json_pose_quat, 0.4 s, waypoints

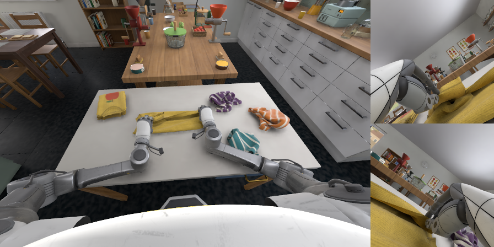R 635 -148 837, 72 0 -70, 70 0 72, 0, tips 18 47 133, 25 62 136, 6 59 135, -11 55 132. L 564 150 866, 78 -1 -63, -63 -1 -78, 0, tips 19 -49 132, 25 -62 136, 6 -55 134, -11 -54 131. Base. Camera 126 -6 1413, 60 -5 -80, -9 -100 0
{"right": {"position": [0.635, -0.148, 0.837], "rotation": [0.275, 0.652, 0.650, 0.276], "gripper": 0.000, "thumb": [0.018, 0.047, 0.133], "index": [0.025, 0.062, 0.136], "middle": [0.006, 0.059, 0.135], "ring": [-0.011, 0.055, 0.132]}, "left": {"position": [0.564, 0.150, 0.866], "rotation": [0.302, -0.640, 0.635, -0.310], "gripper": 0.000, "thumb": [0.019, -0.049, 0.132], "index": [0.025, -0.062, 0.136], "middle": [0.006, -0.055, 0.134], "ring": [-0.011, -0.054, 0.131]}, "base": [0.000, 0.000, 0.000]}

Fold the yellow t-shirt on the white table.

{"right": {"rotation": [0.251, 0.661, 0.661, 0.251], "thumb": [0.019, 0.059, 0.127], "index": [0.023, 0.050, 0.132], "middle": [0.006, 0.055, 0.133]}, "left": {"position": [0.564, 0.151, 0.862], "rotation": [0.272, -0.654, 0.650, -0.274], "thumb": [0.019, -0.061, 0.127], "index": [0.023, -0.051, 0.132], "middle": [0.006, -0.053, 0.133]}}
